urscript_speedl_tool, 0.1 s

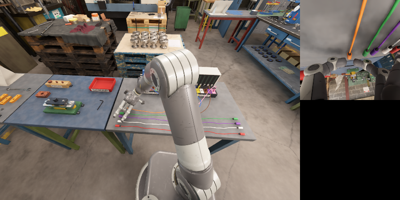R -210 651 470, -65 75 -7, -9 -17 -98, 17, tips 0 -21 158, 30 125 157, 0 19 160, -30 125 157. Base. Camera 677, 0 77 63, 100 0 0

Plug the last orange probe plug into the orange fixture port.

speedl(in_tool([0.029, -0.009, 0.031, 0.00, 0.00, 0.00]), a=5)
rq_move(228)
set_thumb([0.000, 0.000, 0.000])
set_index([0.000, 0.000, 0.000])
set_middle([0.000, 0.000, 0.000])
set_ring([0.000, 0.000, 0.000])
set_base([0.000, 0.000, 0.00])
